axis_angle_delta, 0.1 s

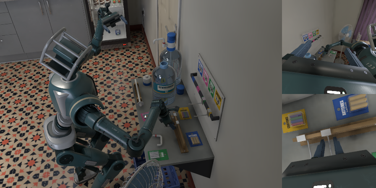R 515 -324 39, 41 -14 -90, -30 -95 0, 28. L 397 154 520, 5 -100 -7, -98 -4 -22, 110. Base. Camera -92 -1290 1264, 30 70 -65, 90 -43 -5

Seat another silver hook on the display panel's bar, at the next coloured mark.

right position: 0.1 -0.1 -0.6; rotation: 0.52 -0.43 -0.74 0.3
left position: 0.0 0.0 0.0
base: 0.0 0.0 0.0
